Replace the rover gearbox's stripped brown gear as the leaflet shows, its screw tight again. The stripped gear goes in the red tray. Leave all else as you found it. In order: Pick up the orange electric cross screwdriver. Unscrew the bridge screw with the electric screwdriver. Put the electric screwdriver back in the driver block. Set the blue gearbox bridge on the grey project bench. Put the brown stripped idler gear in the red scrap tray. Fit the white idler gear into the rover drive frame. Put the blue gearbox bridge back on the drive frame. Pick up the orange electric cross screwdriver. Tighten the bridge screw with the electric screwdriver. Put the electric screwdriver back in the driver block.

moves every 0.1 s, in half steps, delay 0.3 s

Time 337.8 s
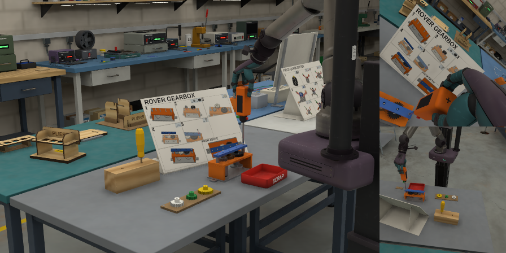C514 R544588729500600500432500573035t514520624i523570625m506571625r490543556l478541551e602494643

R503520497
hold
hold
hold
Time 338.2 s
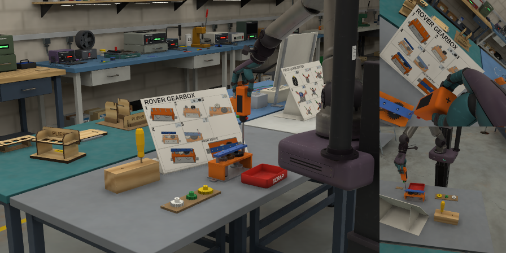C514 R544588728500600500432500573035t514520624i523570625m506571625r490543556l478541551e602494643

hold
hold
R504520495
hold
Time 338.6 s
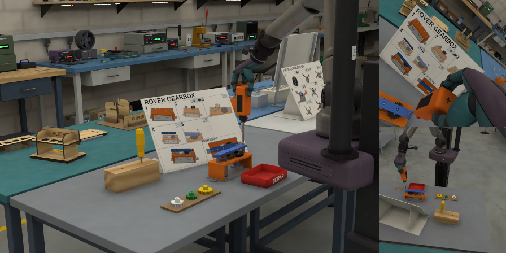C514 R544588729500600500432501573035t514520624i523570625m506571625r490543556l478541551e602494643

hold
hold
hold
R502522494
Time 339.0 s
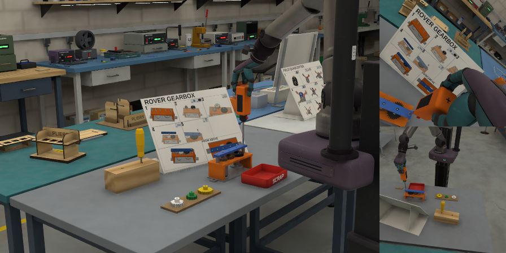C514 R544588729500600500432501573035t514520624i523570625m506571625r490543556l478541551e602493643

hold
hold
hold
hold
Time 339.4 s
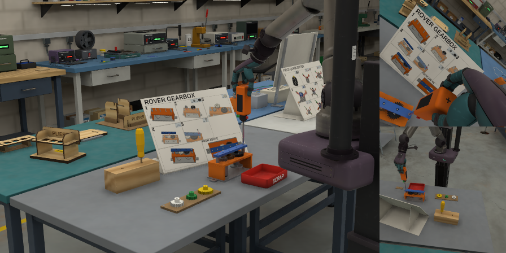C514 R544587729500600500432501573035t514520624i523570625m506571625r490543556l478541551e602493643

hold
hold
hold
hold
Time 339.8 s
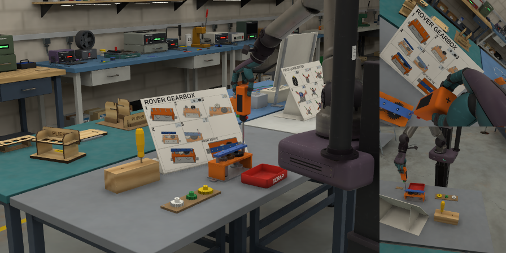C514 R544587729500600500432501573035t514520624i523570625m506571625r490543556l478541551e602493643

hold
hold
hold
hold
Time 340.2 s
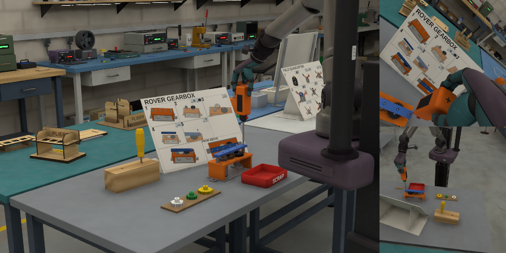C514 R544587729500600500432501573035t514520624i523570625m506571625r490543556l478541551e602493643

hold
hold
hold
hold
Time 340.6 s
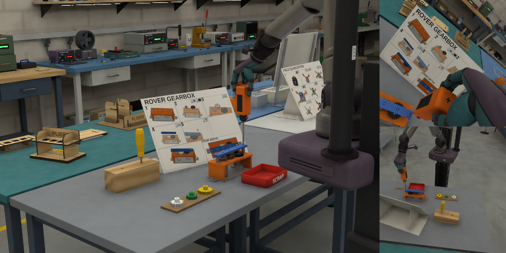C514 R544587729500600500432501573035t514520624i523570625m506571625r490543556l478541551e602493643

hold
hold
hold
hold
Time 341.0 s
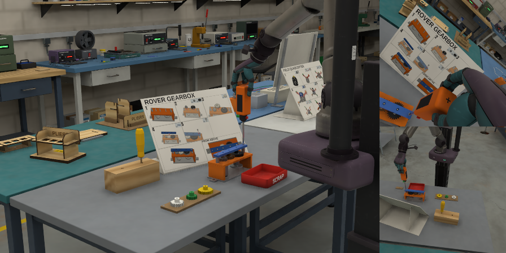C514 R544587729500600500432501573035t514520624i523570625m506571625r490543556l478541551e602493643

hold
hold
hold
hold
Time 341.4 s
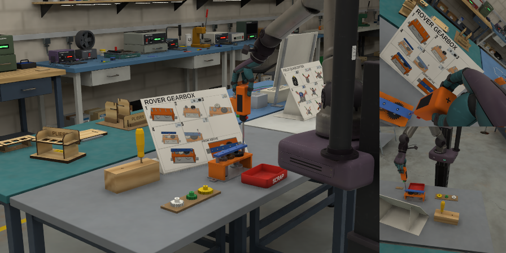C514 R544587729500600500432501573035t514520624i523570625m506571625r490543556l478541551e602493643

hold
hold
hold
hold
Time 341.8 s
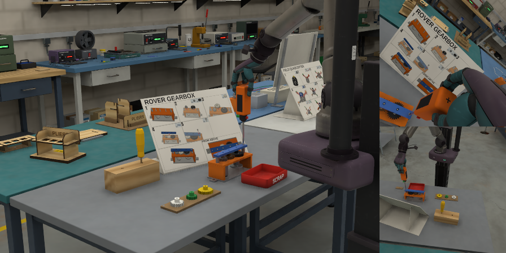C514 R544587729500600500432501573035t514520624i523570625m506571625r490543556l478541551e602493643

hold
hold
hold
hold
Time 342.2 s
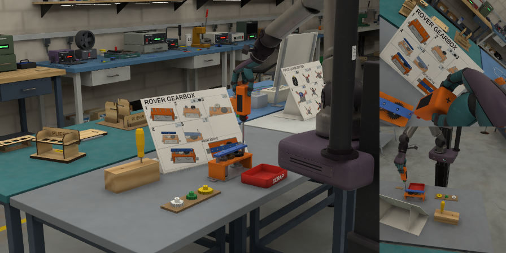C514 R544587729500600500432501573035t514520624i523570625m506571625r490543556l478541551e602493643

hold
hold
hold
R504504495
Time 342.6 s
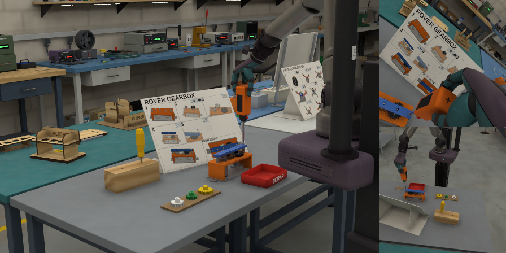C514 R544587729500600500432501573035t514520624i523570625m506571625r490543556l478541551e602493643

R506486494
R524472487
R544466477
R577482461500498500500
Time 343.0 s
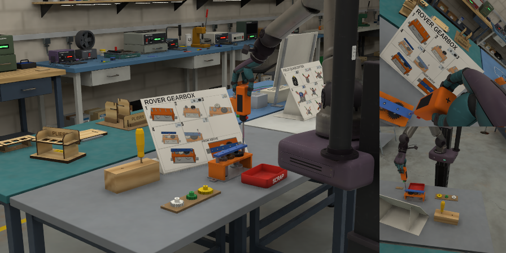C514 R544587728501600499432501573035t514520624i523570625m506571625r490543556l478541551e602493642

R601512446499496502500
R616540440
R623554438500494500500
R623558437
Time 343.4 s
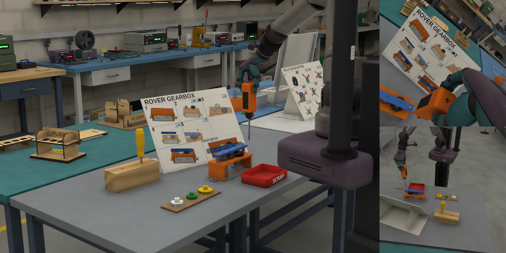C514 R555586723501600499431501572035t514520624i523570625m506571625r490543556l478541551e607490636

R623558437500494500500e585508468
R624558435
R626558435500496500500
R626560435500496500500
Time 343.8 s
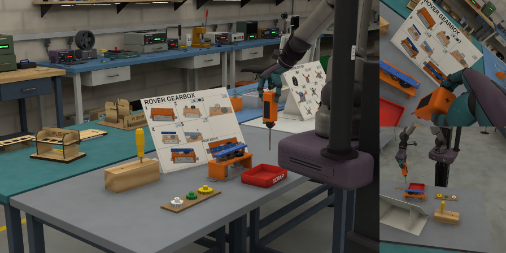C514 R572594714501600499429501571035t514520624i523570625m506571625r490543556l478541551e618490631

R623562437500494500500
R614572440
R601586446498494499500
R575608460498494499500
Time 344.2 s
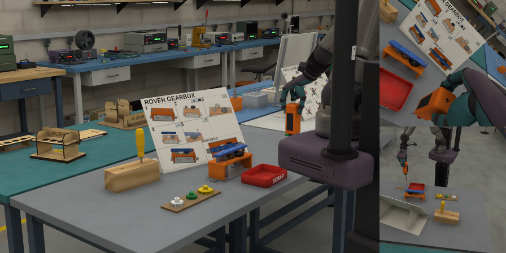C514 R593604704500600499427501569035t514520624i523570625m506571625r490543556l478541551e632493625

R550626473
R524632485500496500500
R509626492500496500500
R502608494
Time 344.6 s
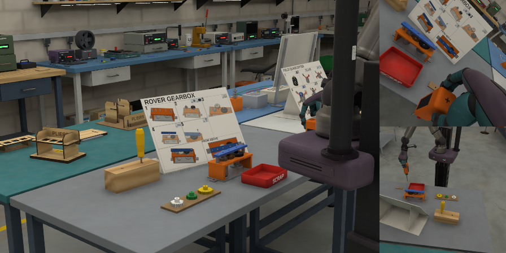C514 R605618698500600499425501567035t514520624i523570625m506571625r490543556l478541551e647502626

R499584496
R499554497
hold
hold
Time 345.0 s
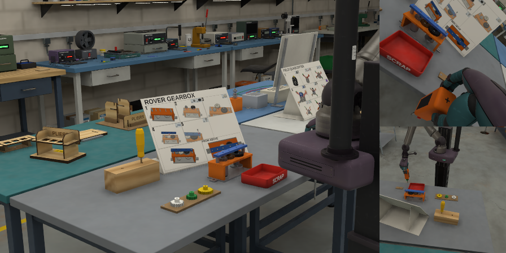C514 R606637697500600498424501565035t514520624i523570625m506571625r490543556l478541551e657516635

hold
hold
R490498503500504500500
R482496509499508502500
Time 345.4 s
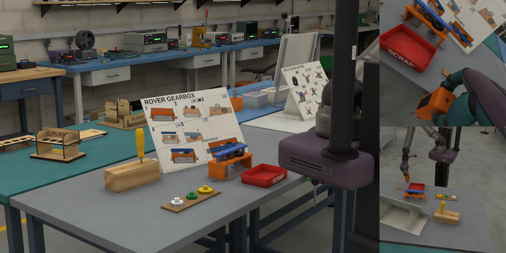C514 R606640697500600498424501565035t514520624i523570625m506571625r490543556l478541551e659519637

R476496513
R476496515
R478498514
R483498513
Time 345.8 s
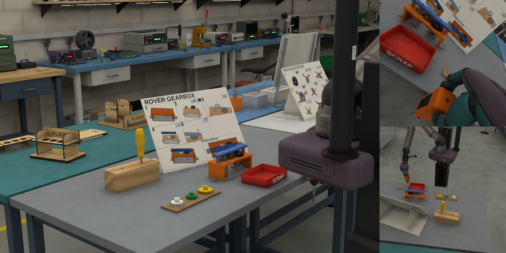C514 R604640699500600498426501568035t514520624i523570625m506571625r490543556l478541551e658519639

R489498509
R491496508
hold
R498496499
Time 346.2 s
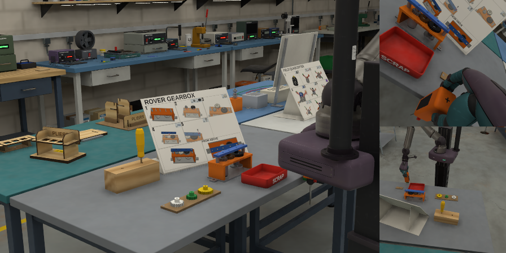C514 R601640701500600498427501568035t514520624i523570625m506571625r490543556l478541551e656519642

R508498490
R517492482
R523468476
R526434475
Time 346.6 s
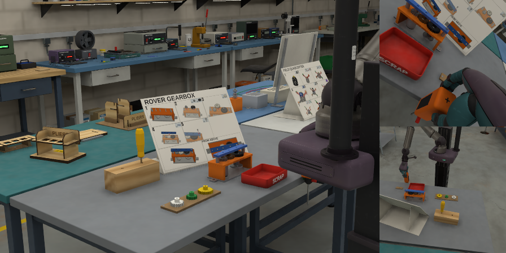C514 R601640701499600498427501568035t514520624i523570625m506571625r490543556l478541551e655519642

R518396479500502500500
R508370484t504542483i498478493
R491356484
R472354478e405394413
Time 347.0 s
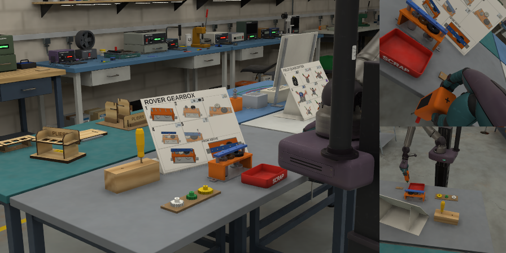C514 R605631698499600498427501568035t514520624i523570625m506571625r490543556l478541551e655513634

R448362465500502500500
R429372454
R407390449e371420414
R392406450498502499500e349430423
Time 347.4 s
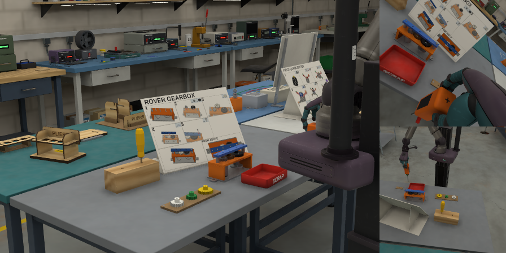C514 R602611695500600499428501569035t513520624i523570625m506571625r490543556l478541551e642497620

R375426457e337444440
R363442468e347460452
R354456475499502502500
R350464480
